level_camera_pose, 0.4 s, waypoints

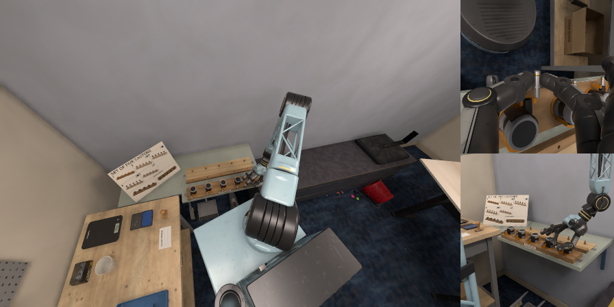R 181 1097 541, -38 77 -50, -85 -51 -14, 5, tips 0 -15 175, 30 95 176, 0 13 177, -30 94 176. Base. Camera 2049, 0 79 61, 100 0 0
R545774385462577450415449486005t500500500i500500500m500500500r500500500 B500500500

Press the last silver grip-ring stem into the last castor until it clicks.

R546778382462578450415449486000t500505498i500499500m500490496
